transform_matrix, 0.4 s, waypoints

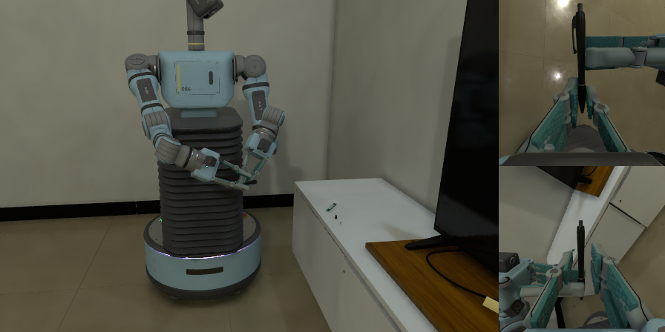R 488 121 606, -6 90 -44, 45 -37 -82, 26. L 436 133 587, 45 -45 -77, 1 -86 51, 10. Camera 1545 0 963, -95 12 -28, 13 99 0
right matrix: 0.893 0.446 -0.060 0.488 0.244 -0.369 0.897 0.121 0.378 -0.816 -0.438 0.606; gripper: 0.026
left matrix: 0.892 0.011 0.453 0.436 0.238 -0.861 -0.449 0.133 0.385 0.508 -0.770 0.587; gripper: 0.010

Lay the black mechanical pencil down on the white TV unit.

right matrix: 0.893 0.446 -0.063 0.489 0.246 -0.364 0.898 0.099 0.378 -0.817 -0.435 0.617
left matrix: 0.911 0.051 0.408 0.417 0.232 -0.883 -0.409 0.192 0.339 0.467 -0.816 0.569; gripper: 0.000
